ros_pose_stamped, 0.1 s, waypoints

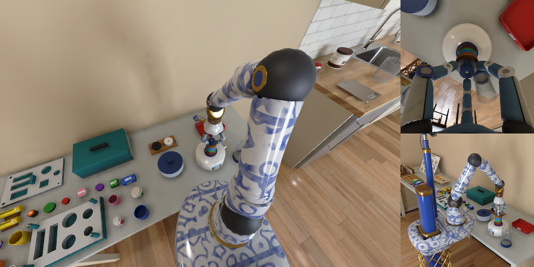R 422 -56 193, 1 0 -100, 32 -95 0, 40, tips 0 -28 146, 24 14 147, -24 14 147. Base. Head -17 53. Camera 11 130 830, 58 -17 -80, -29 -96 0
pose: {position: {x: 0.4223, y: -0.0562, z: 0.1929}, orientation: {x: -0.987, y: -0.161, z: -0.003, w: 0.000}}
gripper: {position: 0.0399}
thumb: {thumb_x: 0.0000, thumb_y: -0.0284, thumb_z: 0.1464}
index: {index_x: 0.0241, index_y: 0.0138, index_z: 0.1466}
middle: {middle_x: -0.0243, middle_y: 0.0136, middle_z: 0.1470}
base: {forward: 0.0000, left: 0.0000, turn_left: 0.000}
head: {pan: -0.292, tilt: 0.920}

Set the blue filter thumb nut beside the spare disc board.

pose: {position: {x: 0.4222, y: -0.0552, z: 0.1930}, orientation: {x: -0.986, y: 0.168, z: -0.001, w: 0.001}}
gripper: {position: 0.0400}
thumb: {thumb_x: 0.0000, thumb_y: -0.0293, thumb_z: 0.1462}
index: {index_x: 0.0243, index_y: 0.0139, index_z: 0.1461}
middle: {middle_x: -0.0241, middle_y: 0.0136, middle_z: 0.1470}
base: {forward: 0.0002, left: -0.0003, turn_left: 0.001}
head: {pan: -0.285, tilt: 0.919}
